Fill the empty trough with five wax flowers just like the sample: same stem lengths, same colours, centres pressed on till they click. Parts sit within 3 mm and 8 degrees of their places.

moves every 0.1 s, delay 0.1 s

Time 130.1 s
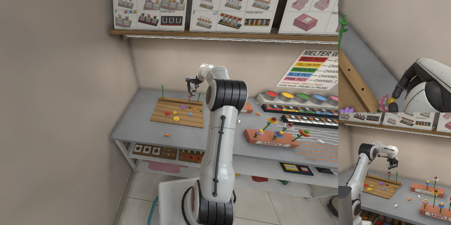C545 R547643451500600500483500599003t524548655i526580657m509564589r485561579l469559573e543553320

hold
R500502499t501513493i502489494r500500501
R500505499t502516492i503486493
R500507499i503486492r500501500
R500510499t502517493i503484492
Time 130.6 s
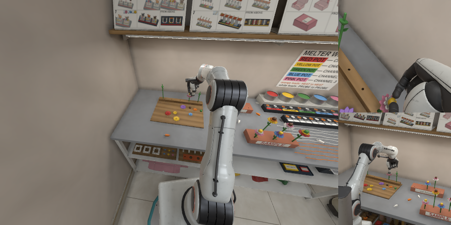C545 R547644451500600501483499599003t524548654i526581658m509564589r486561580l469559573e543554321

R500512498
R500514498
R500514497
R500513497
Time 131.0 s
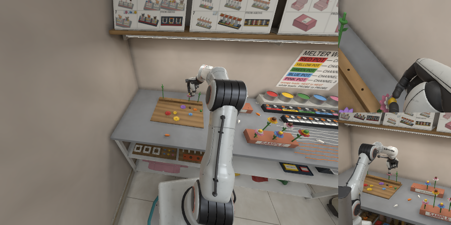C545 R547644452500600501483499599003t523548654i526581657m509564589r486561580l469559573e543554321

R500509497
R500505497
R500501497
R500498498
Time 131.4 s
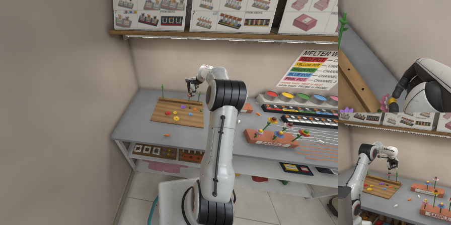C545 R547644451500600501483499599003t523548655i526581657m509564589r486561580l469559573e543554321

hold
hold
hold
R500497499
R500494499
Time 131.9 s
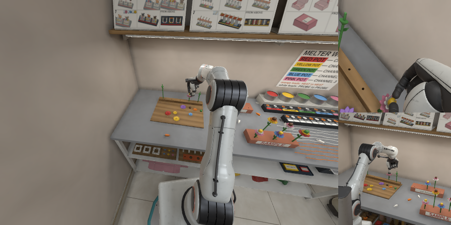C545 R547644451500600500483500599002t523548655i526580658m509564589r486561580l469559573e543554320

R500491499
R500490499
R500491499
R500493499
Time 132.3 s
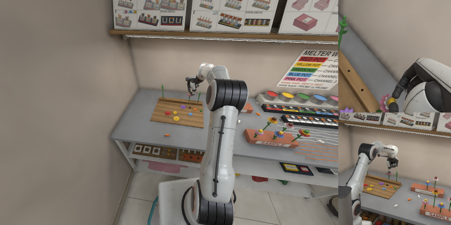C545 R547641451500600500483500599002t523548656i526580658m509564589r486561580l469559573e543553320

hold
hold
hold
R501487499
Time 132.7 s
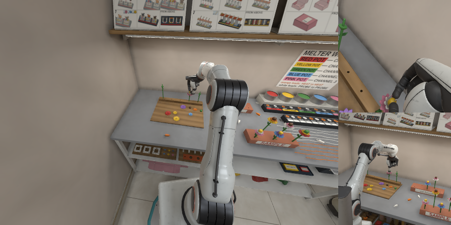C545 R547640451500600500483500599002t523548656i526580658m509564589r486561580l469559573e543553319

R502475497
R508471489
R516477481499499500500
R526482473
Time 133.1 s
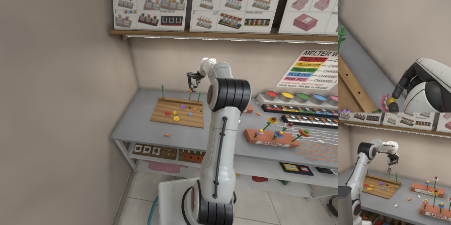C545 R549632449500600500483500599002t523548656i526580658m509564589r486561580l469559573e543550316

R536486468499499500500
R543492472499498500500
R547496482
R550503491
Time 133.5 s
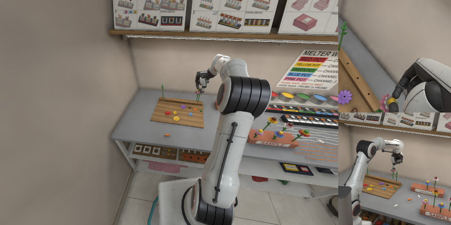C545 R563626437500600500481500598002t523548656i526580658m509564589r486561580l469559573e546545308

R553507496499499500500
R554509497500498500500
R552506496
R550504496500499500500
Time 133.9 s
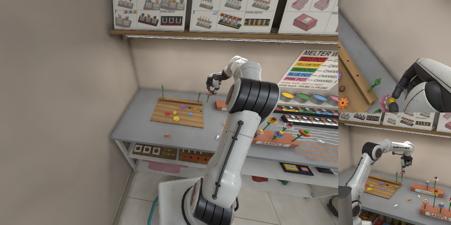C545 R588629434500600500478500598002t523548656i526580658m509564589r486561580l469559573e558550311

R544504497
R535504497
R524503497
R515502498
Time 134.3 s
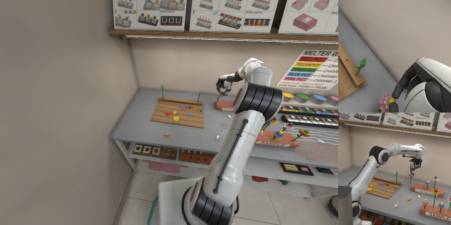C545 R604631433499600500478500597002t523548656i526580658m509564589r486561580l469559573e564555314

R510501499
R505500499
R502499499501499499500
hold
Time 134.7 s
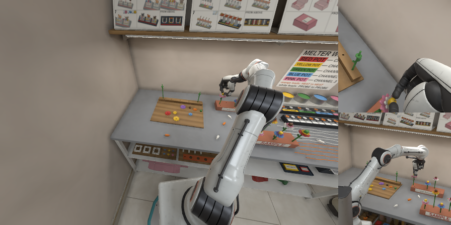C545 R609632433499600500478500598002t523548656i526580658m509564589r486561580l469559573e567557315

R500499499
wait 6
R498499499
hold
hold
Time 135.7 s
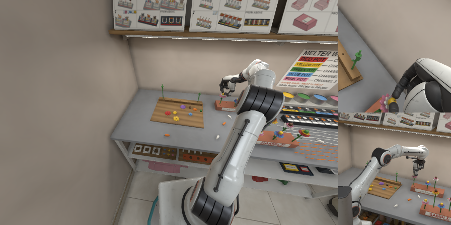C545 R609632433500600500477500597002t523548656i526580658m509564589r486561580l469559573e567557315

hold
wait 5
R505501498
R510504497
R508505497
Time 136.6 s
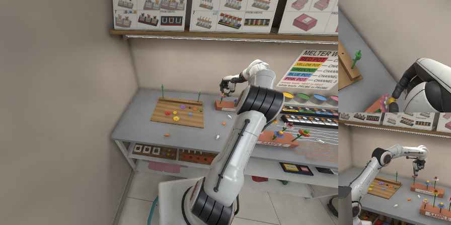C545 R611632433500600500477500597002t523548656i526580658m509564589r486561580l469559573e567557315

R502505498
R499505499
R500505499
R500502499
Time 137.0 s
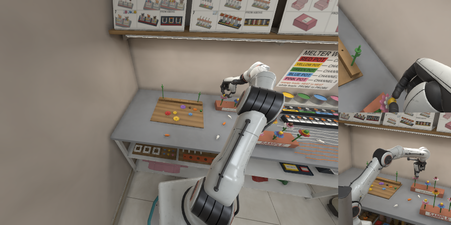C545 R612635432500600500477500597002t523548656i526580658m509564589r486561580l469559573e568558316

hold
hold
R499503498501500500500
R499507496
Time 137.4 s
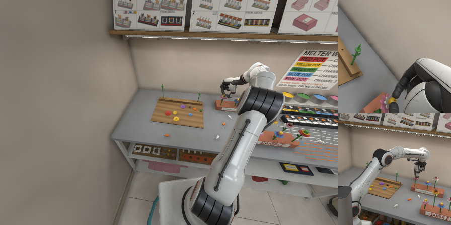C545 R612636432500600501477499597002t523548656i526580658m509564589r486561580l469559573e568558316

R499509496502500500500
R499509497502500499500
R499508497
R499505499501500500500
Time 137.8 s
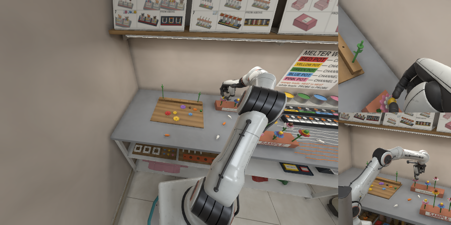C545 R612640432501600503477498597002t523548656i526580658m509564589r486561580l469559573e568557315

R499503499
hold
R499500499
hold
hold
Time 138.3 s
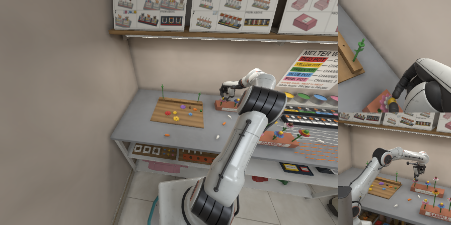C545 R612642432500600503477497597002t523548656i526580658m509564589r486561580l469559573e568557315

hold
Rt501508496i502492496
Rt500500499i500499500
R499499500t500499500i500501500
Rt500498500i499502500
Rt500497500i499503500
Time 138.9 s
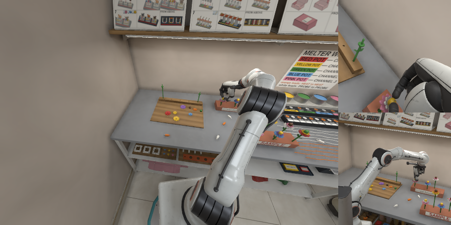C545 R612642432500600503477497597003t523548655i526580658m509564589r486561580l469559573e568557315

Rt500496500i499504500
Rt500493500i499509499m500499506r500497504l500499502
Rt500489500i498513499m500498510r500498504l501497508
Rt499486503i498516498m500497511r500497509l500499506
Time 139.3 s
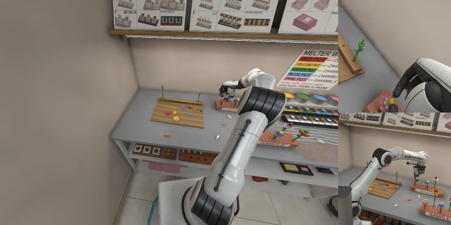C545 R612642432500600503477497597010t523544655i525586658m509563590r486561580l469559573e568557315

Ri498512501m500500508r500499506l501499503
Rt500495500m500500506r500499503l501500502
Rt500499499r500500503l501500502
Rr500500503l500500502
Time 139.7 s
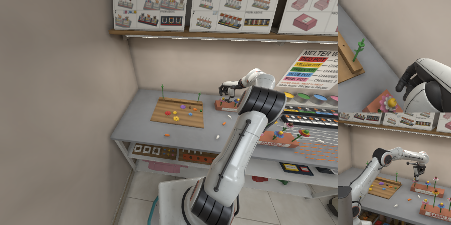C545 R612642432500600503477497597030t522530658i523602658m509562603r486558588l469557579e568557315

Rm500500501l500500502
Rr500500503l500500502
Rl501500502
R499492499r500499502l501500502
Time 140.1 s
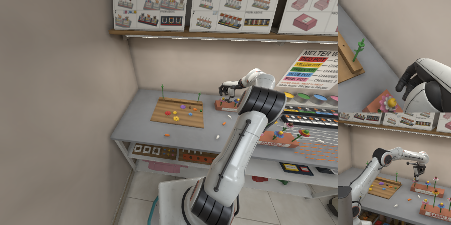C545 R612642432500600503477497597030t522530657i523602658m509561605r486558592l469557582e568557315

R499481499l501499501
R494475497500501500500l500499501
R485479495500502500500l500499501
R472490493500504500500
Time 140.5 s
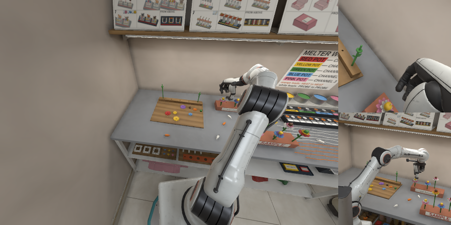C545 R610635431500600504478497598030t522530657i523602658m509561605r486557594l469556584e567556314

R459501491499506500500
R451509488499508500500
R448511487500508500500
R448510486500508500500
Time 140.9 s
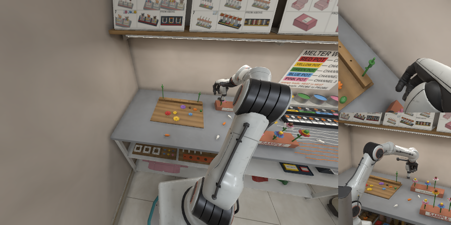C545 R593637428500600503488497599030t522530657i523602658m509561605r486557594l469555585e557547307

R447509487499508500500
R447508488499508500500
R446508489499508500500
R448510491499508500500
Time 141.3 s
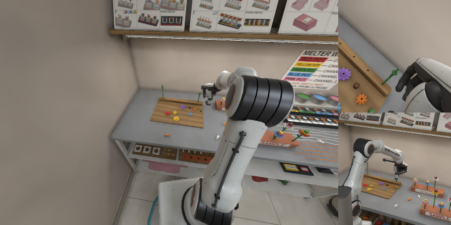C545 R570641423500600503501497600030t522530657i523602658m509561605r486557594l469555585e546540298

R450511493499507500500
R455511494499507501500
R464509496499506501500
R472507497499504501500
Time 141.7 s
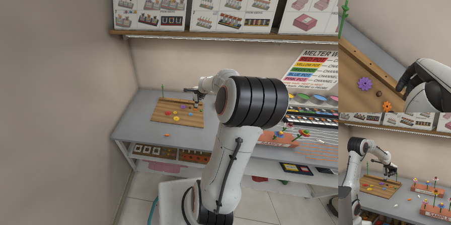C545 R549646420501600501512499599030t522530657i523602658m509561605r486557594l469555585e539538294

R474506497500504501500
R470507496500505500500
R462510495500506500500
R454512495499507500500
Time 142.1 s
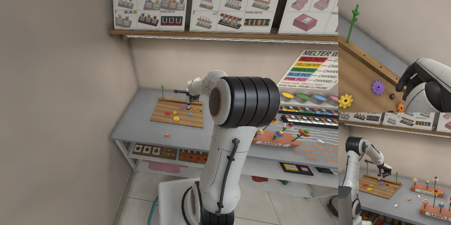C545 R537649420501600501520499598030t522530657i523602658m509561605r486557594l469555585e535538294

R450512494499508500500
R448512494500508501500
R448514494500508501500
R452514495500508500500
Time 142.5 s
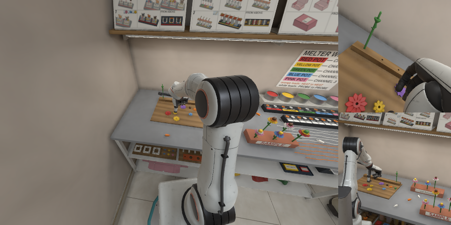C545 R515655418500600501531499595030t522530657i523602658m509561605r486557594l469555585e528539296

R461512496500506500500
R473510496500504501500
R488505498
R497501499
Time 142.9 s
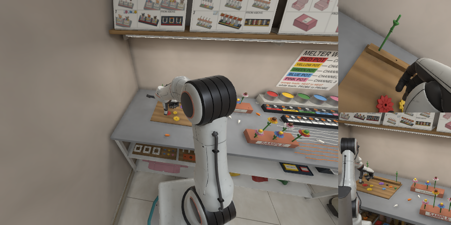C545 R500660416500600501540499592030t522530657i523602658m509561605r486557594l469555585e521542301

hold
hold
hold
hold
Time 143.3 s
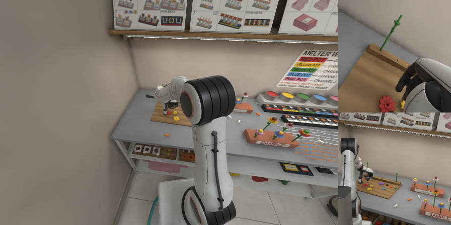C545 R500661417500600500539500592030t522530657i523602658m509561605r486557594l469555585e521542301

R502499499
R503499499
hold
hold
R501500499
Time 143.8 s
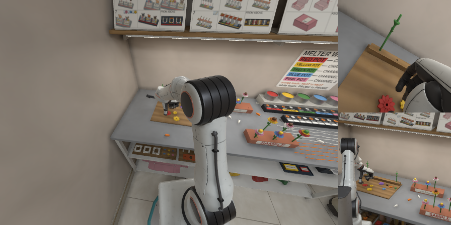C545 R500661417500600500539500592030t522530657i523602658m509561605r486557594l469555585e521542301

R501505500
R501512500
R501515500500499500500
R501515499
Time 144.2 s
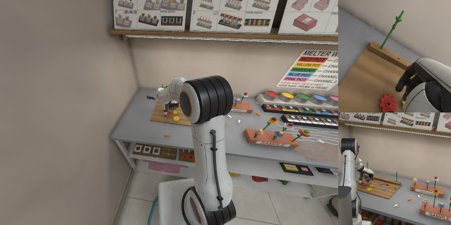C545 R500665417500600500539500592030t522530657i523602658m509561605r486557594l469555585e520543303

R501512499
R501509499
R501504499
hold
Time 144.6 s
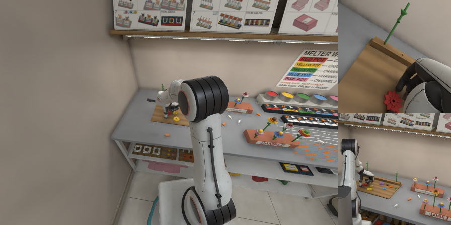C545 R500669417500600500538500592030t522530657i523602658m509561605r486557594l469555585e520544305

hold
Rt501505498i501495498
hold
R500500499
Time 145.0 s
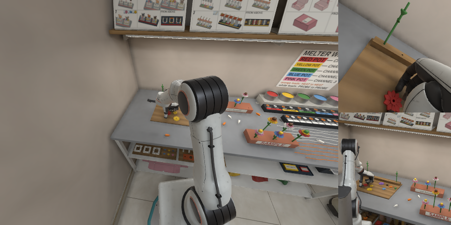C545 R500670417500600500538500592025t523534655i524599657m509561605r486557594l469555585e519544305

Rt500498501i501495500
Rt500499501i500498499
Rt500501501i500497499m500500497r500501497l501501497
Rt500505499i500497498m500499495r500500496l501501496
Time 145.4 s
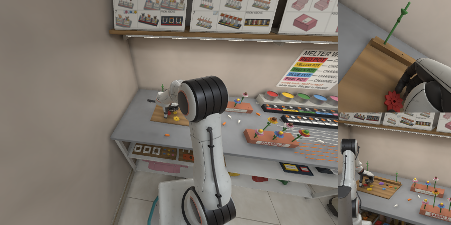C545 R500670417500600500538500592025t523533656i524596656m509561605r486557594l469555584e519544306

Rr500500496
Rt501507497i501495499m500500495r500500496l501501496
Rm500500495r500500496
Rr500500496l501501497
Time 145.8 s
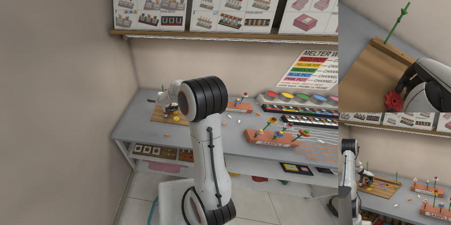C545 R500670417500600500538500592022t523535655i524596656m509561598r486557588l470557579e519544306

Rm500500496r500501496l500501497
R501499499m500500496r500501496l500501497
R502493499m500500496r500501496l500501497
R503482500500501500500m500501497r499501496l500501497
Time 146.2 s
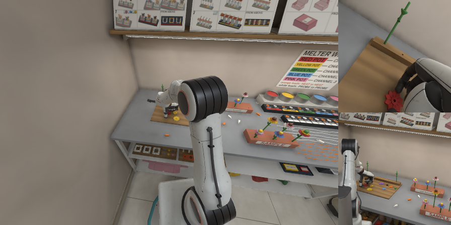C545 R500670417500600500538500592022t523535654i524596656m509561593r486558584l470558575e519544305

R510473503500502500500
R520472508500504500500m500502498r499502498l500501498
R531475514500506500500
R539476517500507500500
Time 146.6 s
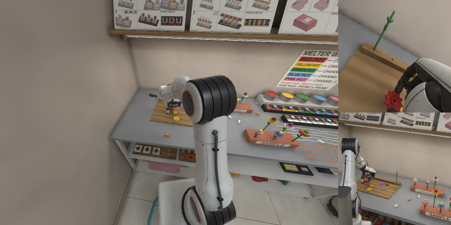C545 R506659419500600501543500590023t524535654i524596656m509563590r486559580l469559573e522542302

R543476518500508500500m500501499r500502499
R543475518500508500500
R543474518500508499500
R542474518500508499500
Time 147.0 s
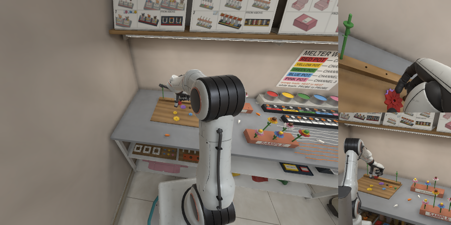C545 R525649427499600500553500585023t524535654i524596656m509564589r486561579l469560572e527542303

R542474518500508499500
R543475518500508499500
R543476518501508499500
R543475519501508499500
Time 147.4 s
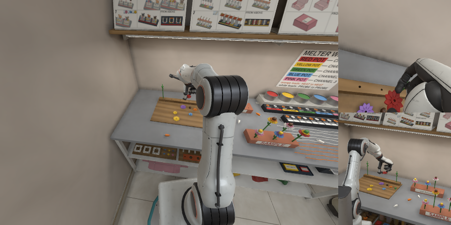C545 R543638435500600499563501578023t524535654i524596656m509564589r486561579l469560572e531544307

R541475518500508499500
R540476517500508499500
R534480514501506499500
R525485510501504499500
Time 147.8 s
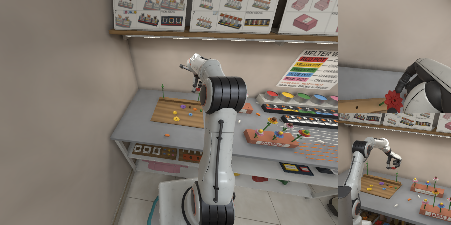C545 R561628443499600499572501570023t524535654i524596656m509564589r486561579l469560572e536548313

R516491506501503499500
R509495504501502499500
R504497502
R502498500
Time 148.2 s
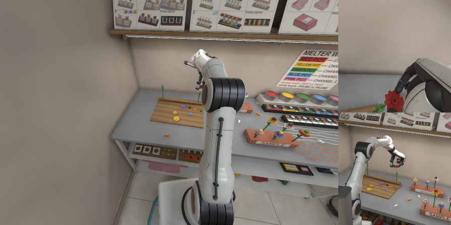C545 R567625445500600500574500567023t524535654i524596656m509564589r486561579l469560572e538550316

R501499499
R501499499
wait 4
R499499499
hold
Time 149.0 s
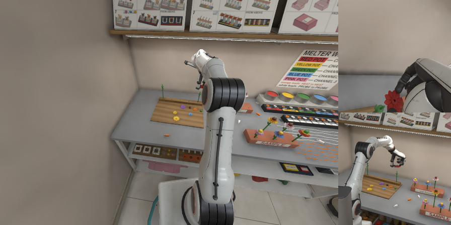C545 R568625446500600500574500567023t524535654i524596656m509564589r486561579l469560572e538550317

hold
hold
R500510498
R500520498
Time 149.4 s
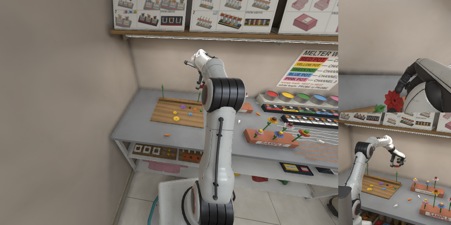C545 R567626446500600500574499567023t524535654i524596656m509564589r486561579l469560572e538550317

R500523499
R500518499
R500514499
R500510499
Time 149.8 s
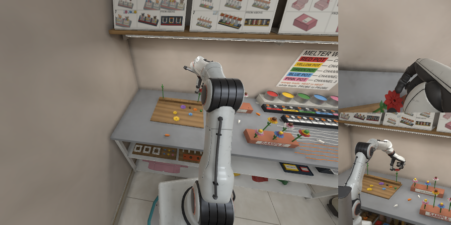C545 R567635445500600500574500567023t524535654i524596656m509564589r486561579l469560572e538551318

R500504499
hold
hold
R500499499
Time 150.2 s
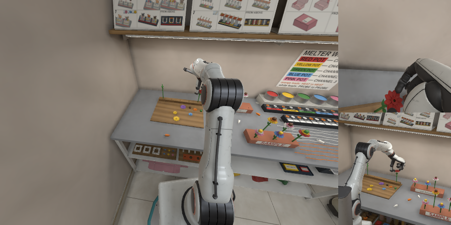C545 R567636445500600500574499567023t524535654i524596656m509564589r486561579l469560572e538551318

R500500499
R500504499
R500508499
R500510499
R500508499
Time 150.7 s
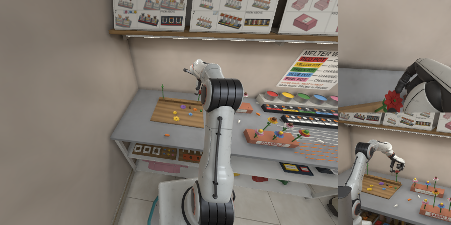C545 R567638445500600500574500567023t524535654i524596656m509564589r486561579l469560572e538552319

R500504499
hold
R500499499
hold
Rt501503499
Rt500501500i500498500
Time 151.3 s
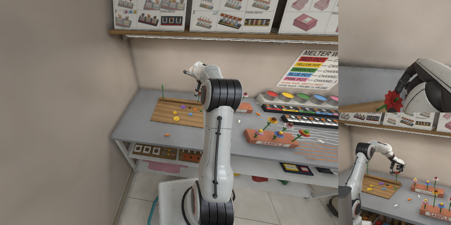C545 R567641445500600500574499567023t524535654i524595656m509564589r486561579l469560572e538552319

Rt500499500i500501500
Ri500502500
Rt500498500i500503500
Rt500497500i500503500
Rt499494505i499506504m500499502r500499502l500499502
Rt499496504m500499508
Rt499498503i499503503m500497511r500497508l501497507
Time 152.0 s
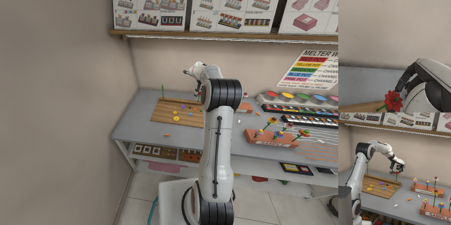C545 R567641445500600500574499567031t523530657i524602659m509563590r486560580l469559573e538552319

Rm500498511r500498505l501498504
Rt500501500m500500508r500496506l501498508
Rr500497505l501499506
Rm500501503l501499506
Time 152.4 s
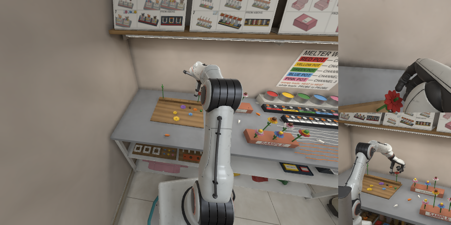C545 R567641445500600500574499567032t523529659i523603660m509561602r486558587l469556579e538552319

Rr500500503
R500497499r500501502
R500486499r500501502
R499474499r500501502
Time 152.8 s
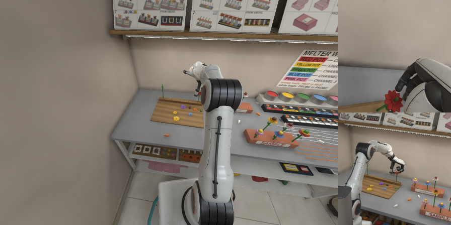C545 R567641445500600500574500567031t523530659i523603660m509562605r486556592l470555584e538552319

R494473496
R486481493r500501501
R474496489
R463508485500499500500
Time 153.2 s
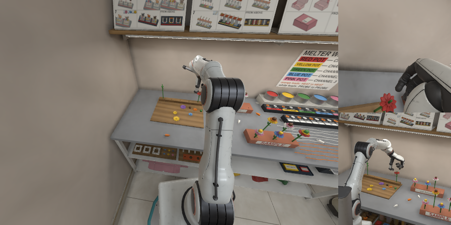C545 R564631444500600501574499567032t523530659i523603660m509562605r486557594l470555585e537550316

R457517479
R455519475
R457523474499499500500
R460527474
